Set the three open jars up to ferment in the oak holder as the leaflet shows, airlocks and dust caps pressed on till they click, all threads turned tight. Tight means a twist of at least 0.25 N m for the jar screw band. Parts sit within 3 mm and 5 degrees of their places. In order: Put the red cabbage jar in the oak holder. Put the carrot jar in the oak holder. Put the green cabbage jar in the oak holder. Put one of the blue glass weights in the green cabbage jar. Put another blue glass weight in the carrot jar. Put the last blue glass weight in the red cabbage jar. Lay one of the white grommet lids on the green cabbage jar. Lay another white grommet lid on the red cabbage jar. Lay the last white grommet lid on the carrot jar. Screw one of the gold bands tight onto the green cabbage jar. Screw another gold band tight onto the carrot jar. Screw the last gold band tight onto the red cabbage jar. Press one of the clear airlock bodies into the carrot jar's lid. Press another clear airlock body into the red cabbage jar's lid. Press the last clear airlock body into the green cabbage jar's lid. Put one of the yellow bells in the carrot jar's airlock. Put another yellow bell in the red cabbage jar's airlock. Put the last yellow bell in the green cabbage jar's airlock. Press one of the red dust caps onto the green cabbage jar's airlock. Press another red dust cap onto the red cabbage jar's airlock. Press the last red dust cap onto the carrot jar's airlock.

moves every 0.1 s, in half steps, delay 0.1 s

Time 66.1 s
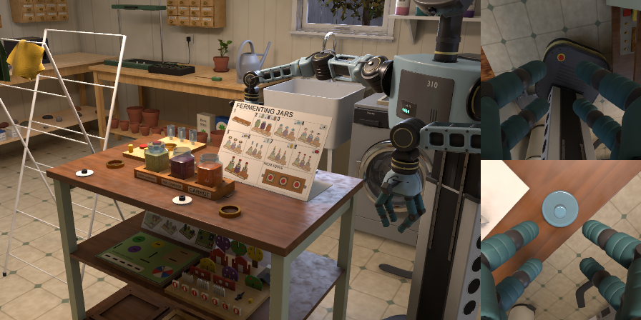C520 R510644728493600498482500598034t519475631i519525631m481525631r481475631e581570697 L598635506500600500428500570022t518519631i519481631m481482631r481519631e660569463

R516584502500500506500
R513594502
R510588501t500506500i500494500m500494500r500506500
R506566500t500502500i500498500m500498500r500502500
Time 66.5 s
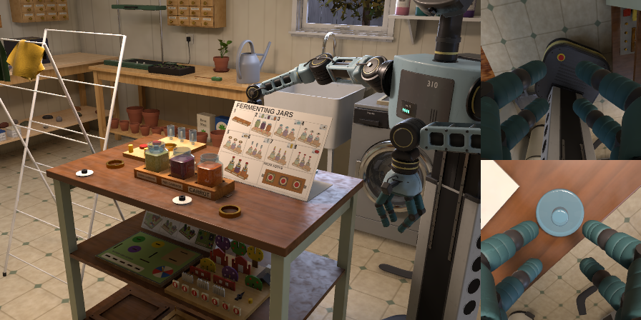C520 R512659728491600498481500598034t519475631i519525631m481525631r481475631e580573696 L598635506500600500428500570022t518519631i519481631m481482631r481519631e660569463

R504546499t500505499i500492498m500492498r500508498
Rt500505500i500495500m500495500r500505500
R503508500
Rt500504501i500497501m500497501r500503501
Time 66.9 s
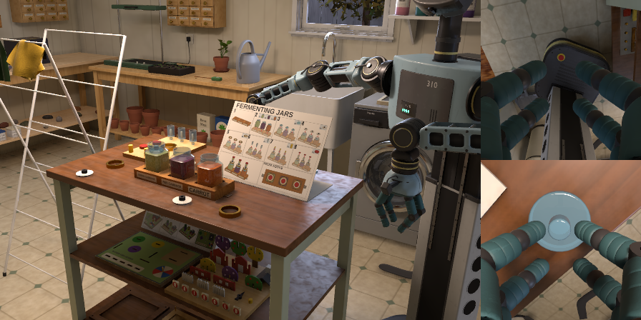C520 R513667728491600498482500598021t519481631i519518631m481518631r481482631e578579694 L598635506500600500428500570022t518519631i519481631m481482631r481519631e660569463

Rt500501500i500498500m500498500r500502500
Rt500506498i500491497m500491497r500509497
R501498499t500510496i500485494m500485494r500515494
R501482499t500511496i500484494m500484494r500516494
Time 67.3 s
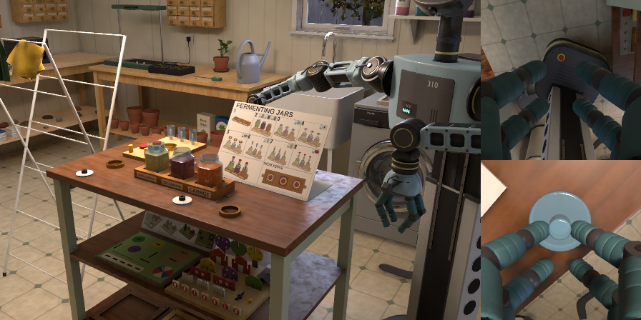C520 R513667728491600498481500598014t519484631i519514630m481513630r481487630e577580693 L598635505500600500428500570022t518519631i519481631m481482631r481519631e660569463

R503462500t500508497i500488495m500492497r500508497
R504434499t500505499i500493498m500501501r500499501
R504414499t500503499i500495498m500503501r500497501
R504396496499502501500t500504499i500494498m500502501r500498501
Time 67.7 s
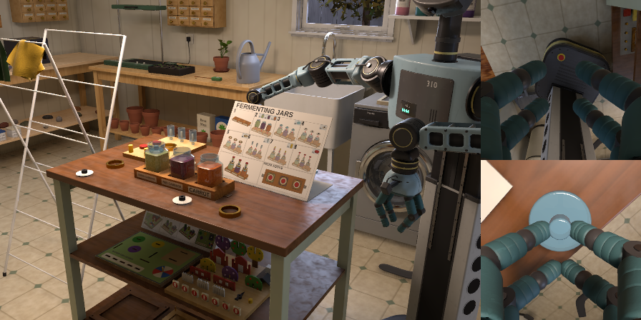C520 R513660728491600499481499598013t519485631i519514630m481507628r481493628e579575695 L597635506500600500428500570022t518519631i519481631m481482631r481519631e660569463

R504384496500504500500
R503374494500506500500i500493498m500499500r500501500
R504368493500506500500t500506498i500491497m500497499r500503499e531456514
R506366492497506500500e530466510
